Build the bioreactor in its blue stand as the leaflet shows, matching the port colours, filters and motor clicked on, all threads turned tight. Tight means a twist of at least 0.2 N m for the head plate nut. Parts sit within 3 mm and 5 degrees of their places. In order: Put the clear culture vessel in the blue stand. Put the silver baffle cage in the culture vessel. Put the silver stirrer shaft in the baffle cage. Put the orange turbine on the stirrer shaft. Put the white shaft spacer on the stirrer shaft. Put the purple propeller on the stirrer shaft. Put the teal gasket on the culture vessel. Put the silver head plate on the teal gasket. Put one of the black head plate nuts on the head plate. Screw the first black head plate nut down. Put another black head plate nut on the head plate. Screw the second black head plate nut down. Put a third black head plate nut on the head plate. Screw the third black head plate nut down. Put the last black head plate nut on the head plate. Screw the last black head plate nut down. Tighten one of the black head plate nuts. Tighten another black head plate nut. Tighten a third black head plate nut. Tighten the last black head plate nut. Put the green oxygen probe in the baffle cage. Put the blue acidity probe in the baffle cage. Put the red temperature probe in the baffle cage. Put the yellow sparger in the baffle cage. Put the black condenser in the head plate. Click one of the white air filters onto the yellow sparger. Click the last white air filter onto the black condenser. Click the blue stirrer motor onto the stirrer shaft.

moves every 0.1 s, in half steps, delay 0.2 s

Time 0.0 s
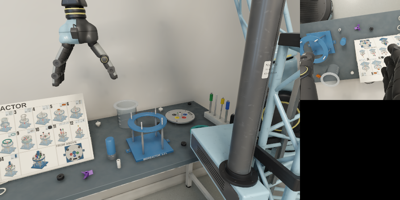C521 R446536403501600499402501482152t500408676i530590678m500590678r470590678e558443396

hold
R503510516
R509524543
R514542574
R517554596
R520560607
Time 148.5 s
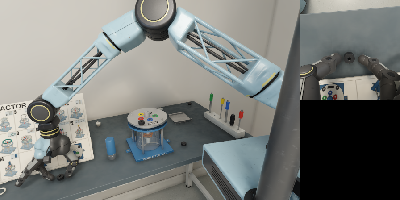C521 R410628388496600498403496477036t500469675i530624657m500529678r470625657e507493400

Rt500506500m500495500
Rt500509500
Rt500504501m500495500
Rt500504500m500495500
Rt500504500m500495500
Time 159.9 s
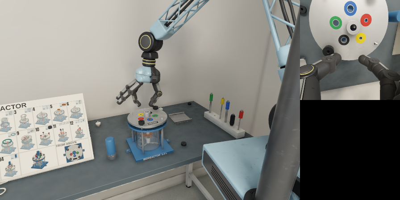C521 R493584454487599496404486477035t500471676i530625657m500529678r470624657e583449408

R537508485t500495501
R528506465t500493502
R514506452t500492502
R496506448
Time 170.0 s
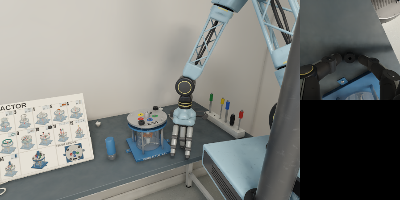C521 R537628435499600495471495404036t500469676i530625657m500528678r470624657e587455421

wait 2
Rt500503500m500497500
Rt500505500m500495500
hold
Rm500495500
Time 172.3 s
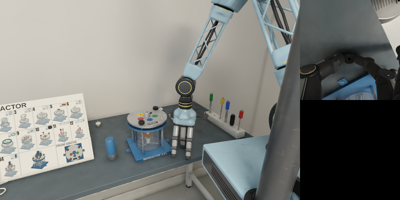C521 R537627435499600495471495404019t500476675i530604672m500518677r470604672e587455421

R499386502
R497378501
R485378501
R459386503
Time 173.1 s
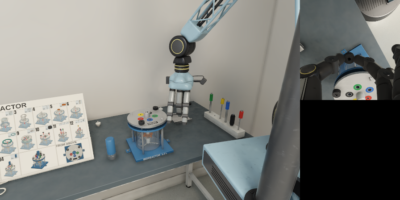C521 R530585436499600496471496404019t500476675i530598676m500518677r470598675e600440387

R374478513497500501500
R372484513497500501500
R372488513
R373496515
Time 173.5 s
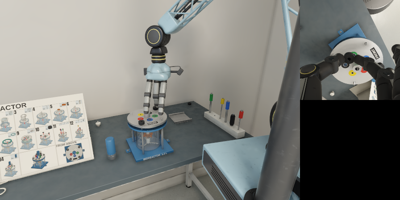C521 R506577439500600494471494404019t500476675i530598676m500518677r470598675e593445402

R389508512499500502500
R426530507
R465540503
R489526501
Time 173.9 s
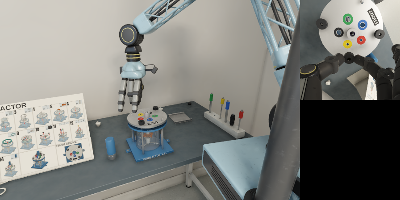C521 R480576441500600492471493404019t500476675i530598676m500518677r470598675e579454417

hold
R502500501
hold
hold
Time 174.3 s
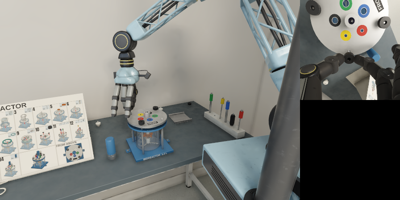C521 R475582442500600492471493404019t500476675i530598676m500518677r470598675e574458421

R503508499499500502500
R504516501499500504500
R504518501
R502516501
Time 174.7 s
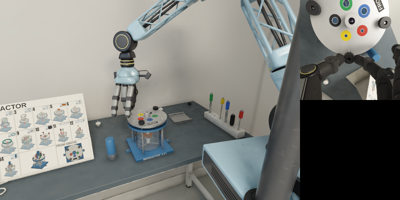C521 R476582442499600492471492404019t500476675i530598676m500518677r470598675e574458421

R501514498
R500514500
R500508500
R500504500
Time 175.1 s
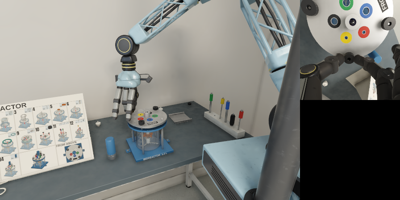C521 R476586442498600492471492405019t500476675i530598676m500518677r470598675e574459423

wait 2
Rt500508497m500486495
Rt500499500m500499500
Rm500501500
hold
Rt500499500
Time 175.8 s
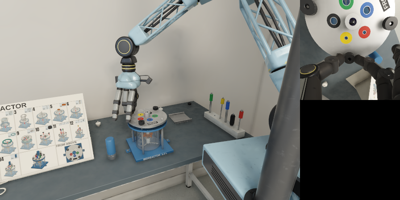C521 R476587442498600492471492405021t500475675i530598676m500520678r470598675e574459423

Rm500500499
Rt500495500i500502499m500505500r500502499
Rt500491501i500514492m500510500r500514492
Rt500492501i500519487r500515491
Rt500496501i500517488m500505501r500514491
R500494500496500501500t500500501i500509493r500507495
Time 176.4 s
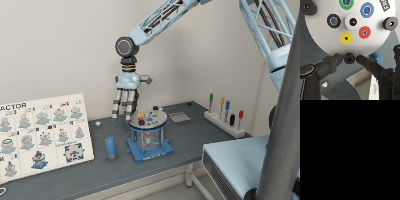C521 R476587442498600492471492405033t500470675i530605672m500526678r470606672e574459423

R500486500491500503500i500507494r500513490
R502484501489500503500
R502492501493500502500t500501500
Rr500505496
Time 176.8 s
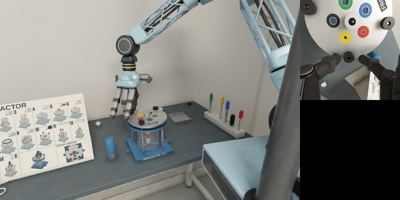C521 R476585442497599488472487405038t500468676i530614666m500529678r470618663e575460424

hold
hold
R512498477
R519498456
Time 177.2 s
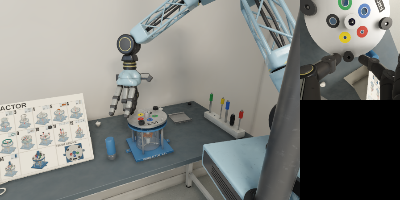C521 R476585442496599486472485405037t500469676i530614666m500529678r470624658e576460425

R517494447
R504494451
R482490458t500505499
R466486468
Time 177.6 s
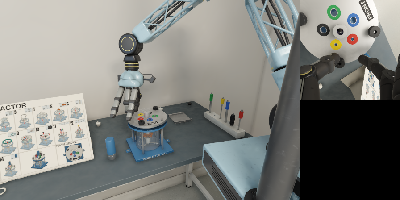C521 R479584434496599486471486405041t500465677i530614666m500529678r470625657e578457421

R458492488t500504499
R457500509t500502500
R469508530t500499500
R482514542t500499500
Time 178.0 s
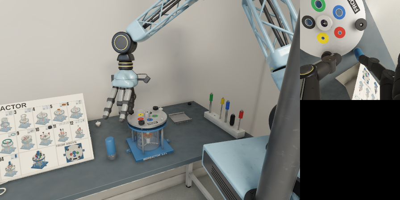C521 R472582429497599486472486405036t500470676i530614666m500529678r470625657e575457419

R500512544
R515510537t500496501
R532506523
R544506506t500493502
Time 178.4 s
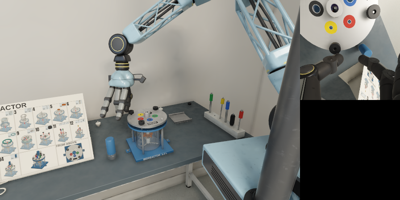C521 R469584437496599486472485405032t500474674i530614666m500529678r470625657e571461425

R548506488t500493502
R543506472t500494502
R525504462
R506500456
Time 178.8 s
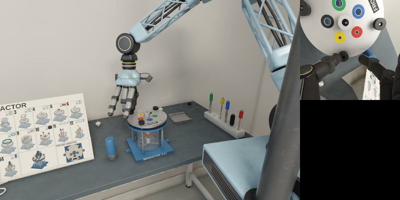C521 R477584438496599487472486405038t500467675i530614666m500529678r470625657e576459423

R485492457t500502501
R467488466t500504500
R456492486t500505500
R451498509t500505499
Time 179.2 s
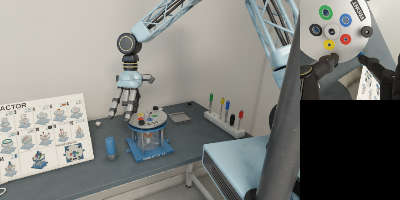C521 R478583430497599486471486405043t500463677i530614666m500529678r470625657e577456419

R467510529
R484512541
R499512542
R515510537t500496501
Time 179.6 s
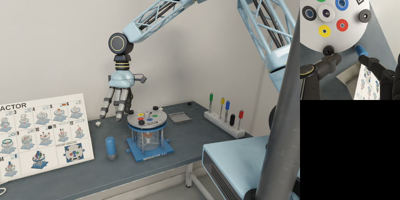C521 R469583433497599486472485405035t500471676i530614666m500529678r470625657e572459422

R532506523t500494501
R544506506t500493501
R548504488t500493502
R541506471t500495501
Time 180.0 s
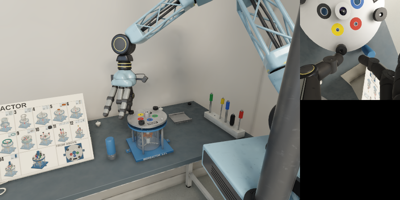C521 R472584439496599486472486405034t500472675i530614666m500529678r470625657e573461425

R524504459t500498501
R507498454t500501500
R486490458t500504500
R467486466t500506500
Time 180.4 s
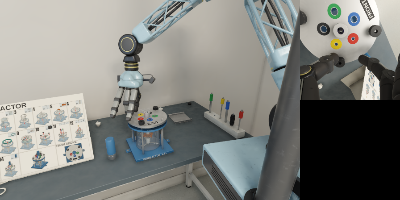C521 R479585435496599487472486405043t500463677i530614666m500529678r470625657e578457421

R457492484t500506499
R449498507t500506499
R465510529t500503499
R484512541t500501500
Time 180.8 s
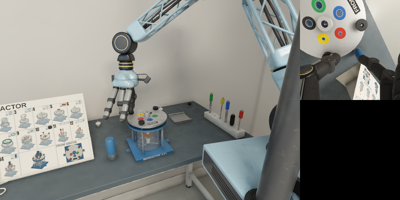C521 R472583429497599486471486405038t500467676i530614666m500529678r470625657e575457419

R499512542
R515510537t500496501
R532506523t500494501
R544504506t500493502
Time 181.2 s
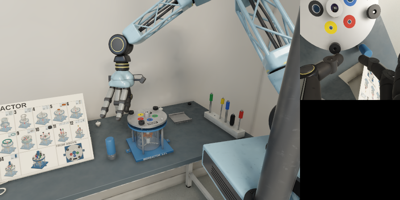C521 R469585437497599486472485405032t500474675i530614666m500529678r470625657e571461425

R549504486t500493502
R541506471t500495502
R524504459t500498501
R506496456t500501500
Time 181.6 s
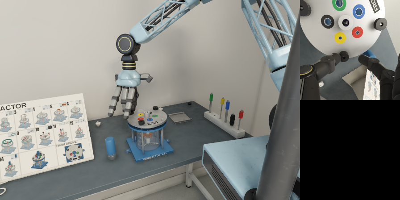C521 R477585438496599487472486405040t500466676i530614666m500529678r470625657e576459424

R486490458t500504499
R468486464t500506499
R457492484t500507499
R448498506t500507499
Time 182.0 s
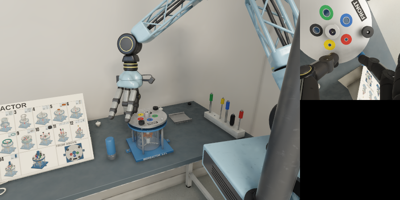C521 R478584431497599486471486405043t500463677i530614666m500529678r470625657e577456419

R465510529
R482512541t500501500
R501512542
R515510537t500496501
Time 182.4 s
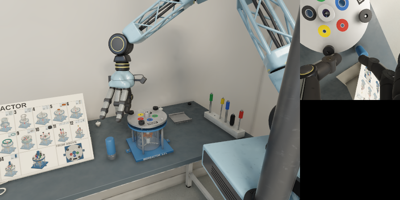C521 R469584433497599486472485405035t500471676i530614666m500529678r470625657e572459422

R533506521t500495501
R544504506t500494501
R549504486t500494501
R543506470t500496501
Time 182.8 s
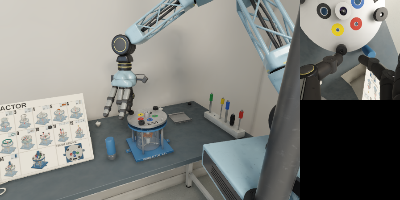C521 R472585439496599486472486405035t500471675i530614666m500529678r470625657e573461425

R524502459
R504494455t500502500
R485488457t500504500
R468486464t500506500
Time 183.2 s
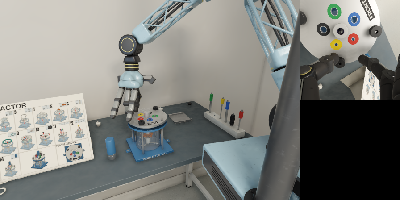C521 R479585435496599486472486405043t500463677i530614666m500529678r470625657e578457421

R457492484t500506499
R449498507t500506499
R468510527t500503499
R484514541t500501500
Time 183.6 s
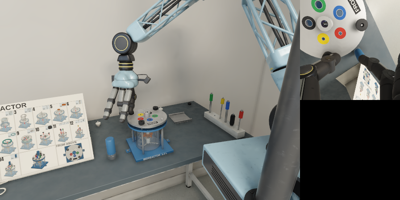C521 R472583430497599486471486405038t500468676i530614666m500529678r470625657e575457419

R501512542
R515510537t500495501
R532506523
R542506512t500492502
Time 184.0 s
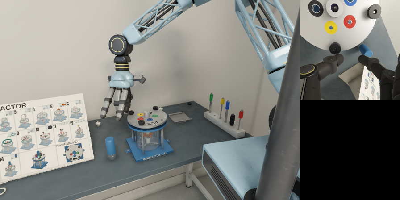C521 R469585437497599486472485405031t500474674i530614666m500529678r470625657e571461425

R537506510t500492502
R523506512t500493502
R509504511
Rt500501500
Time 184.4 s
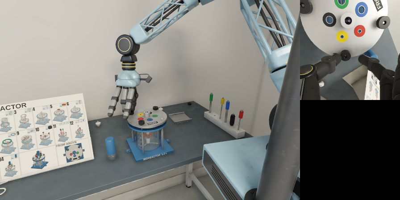C521 R475585441496599486472486405038t500468676i530614666m500529678r470625657e575460425

hold
Rt500503500
R499500497
R497498489t500502500
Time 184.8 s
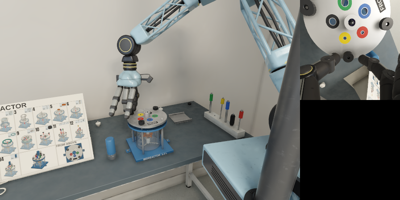C521 R476586442496599486472485405039t500467676i530614666m500529678r470625657e576460425

R496500480
R509500473
R523500470t500502499
R520498458t500505499
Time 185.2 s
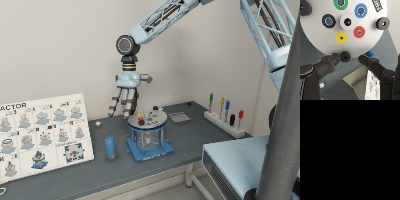C521 R476586440496599486472486405040t500466677i530614666m500529678r470625657e576460425

R504494455t500506498
R484490459t500507498
R466486468t500507498
R458492486t500505499
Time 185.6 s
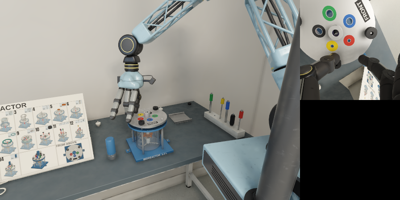C521 R479585432496599486471486405040t500466676i530614666m500529678r470625657e578456420

R457500509t500501500
R469508530t500499501
R482512542t500498501
R501508542t500498501
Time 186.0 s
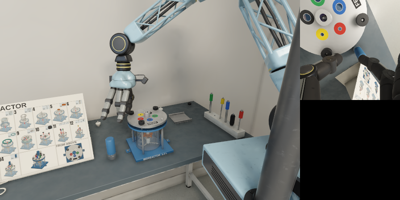C521 R470583431497599486472486405035t500471675i530614666m500529678r470625657e573458421

R515504537t500497501
R532500523
R542502507t500494501
R546502488
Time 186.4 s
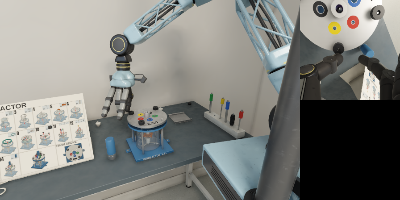C521 R470585438496599486472485405033t500473675i530614666m500529678r470625657e572461425

R540504473t500495501
R525506462
R505502458
R485496457
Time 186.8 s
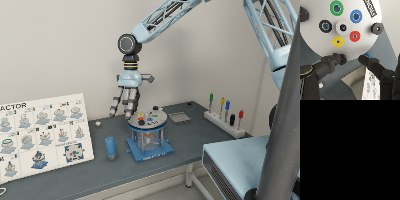C521 R478585436496599487472486405039t500467676i530614666m500529678r470625657e577458422

R469490467t500502500
R456494486t500504500
R448498506t500507499
R444502530t500509499
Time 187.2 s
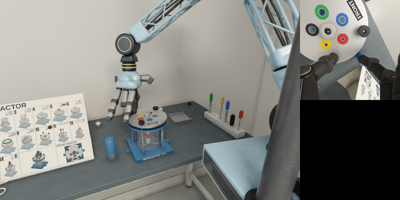C521 R477584429498599486470486406045t500461677i530614666m500529678r470625657e576456419

R469514543t500504499
R502506545
R518502535t500499500
R531502521
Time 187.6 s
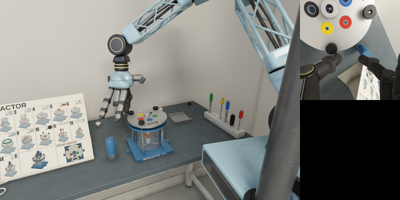C521 R469585435497599486471485405035t500471676i530614666m500529678r470625657e570461423

R541502509t500495501
R535504509
R522512516t500495502
R508510515t500496502
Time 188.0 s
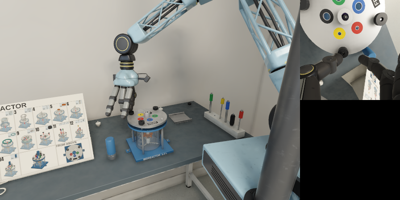C521 R474584439496599486472486405035t500471675i530614666m500529678r470625657e574460424

Rt500498501
Rt500501500
hold
R500494500t500502499
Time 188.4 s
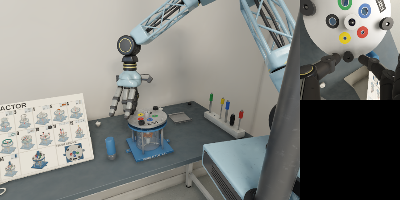C521 R476586442496599486472485405039t500467677i530614666m500529678r470625657e576460425

R500466500m500499500
R504436506
R529432535501502503500
R557452569501506503500
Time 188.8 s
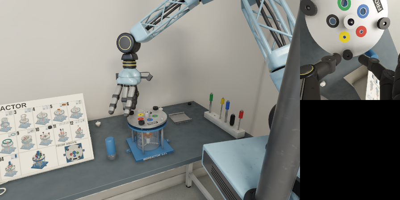C521 R476582442496599486472485405037t500469676i530614666m500529678r470625657e576460424

R578488595503508503500
R581516600503506503500
R581536600503506503500
R580542602503508503500
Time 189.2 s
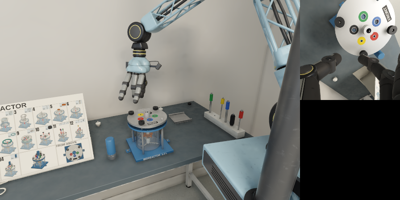C521 R487574456493599488469487406036t500469676i530614666m500528678r470625657e586456421

R581544600505508504500
R580542598505506504500
R581542598505506504500
R581542600505506504500
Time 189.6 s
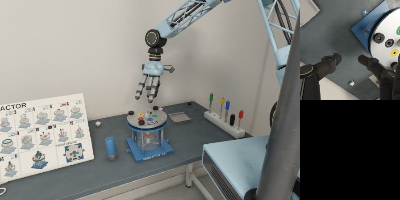C521 R503583476490599490465487407036t500469676i530614666m500528678r470625657e595459427

R581542598505508504500
R580542598507508504500
R580542598507508504500
R580542598506506502500
